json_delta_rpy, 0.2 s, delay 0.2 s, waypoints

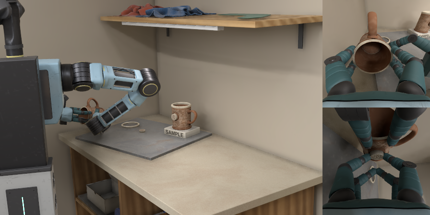R 440 -309 904, 98 -13 -14, 11 -22 97, 23, tips 18 -18 130, 19 21 131, -19 6 127, -19 -6 127. L 469 -235 924, 44 -87 -23, -89 -45 0, 72, tips 19 37 131, 19 -51 131, -19 -53 130, -19 40 132. Base. Camera -1690 -240 1463, 96 -16 -24, -18 -98 -4

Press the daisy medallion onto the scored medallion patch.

{"right": {"position": {"x": -2.7, "y": -3.6, "z": 0.0}, "rotation": {"roll": -0.4, "pitch": -0.1, "yaw": 0.0}, "grip": 0.36, "thumb": {"thumb_x": 0.0, "thumb_y": -9.6, "thumb_z": 0.6}, "index": {"index_x": 0.0, "index_y": 9.2, "index_z": -0.1}, "middle": {"middle_x": 0.0, "middle_y": 16.0, "middle_z": 2.7}, "ring": {"ring_x": 0.0, "ring_y": -15.9, "ring_z": 2.7}}, "left": {"position": {"x": -2.0, "y": -1.6, "z": -0.1}, "rotation": {"roll": -0.2, "pitch": -0.1, "yaw": -0.6}, "grip": 0.51, "thumb": {"thumb_x": -0.3, "thumb_y": -32.8, "thumb_z": -9.7}, "index": {"index_x": 0.0, "index_y": 60.8, "index_z": -19.0}, "middle": {"middle_x": 0.0, "middle_y": 63.4, "middle_z": -18.0}, "ring": {"ring_x": 0.0, "ring_y": -54.2, "ring_z": -22.9}}, "base": {"forward": 0.1, "left": 0.1, "turn_left": 0.1}}
